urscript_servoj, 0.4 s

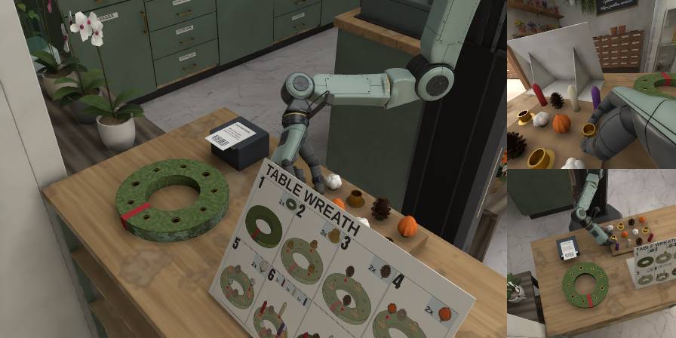R joints 32 0 96 52 -82 -20, 521 -31 51, -2 68 -74, 100 3 0, 12, tips 20 33 148, 21 77 150, 8 52 88, -13 49 78. Torso joints 781. Camera 1199 553 810, -51 -60 -61, -75 66 -1
servoj([0.5630, 0.0033, 1.6704, 0.9131, -1.4357, -0.3496])
rq_move(228)
set_thumb([0.020, 0.033, 0.148])
set_index([0.021, 0.077, 0.150])
set_middle([0.008, 0.052, 0.088])
set_ring([-0.013, 0.049, 0.078])
set_torso([0.781])

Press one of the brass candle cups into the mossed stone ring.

servoj([0.5703, 0.0108, 1.7367, 0.9012, -1.4631, -0.2764])
rq_move(255)
set_thumb([0.020, 0.044, 0.146])
set_index([0.022, 0.069, 0.148])
set_middle([0.008, 0.052, 0.081])
set_ring([-0.013, 0.049, 0.072])
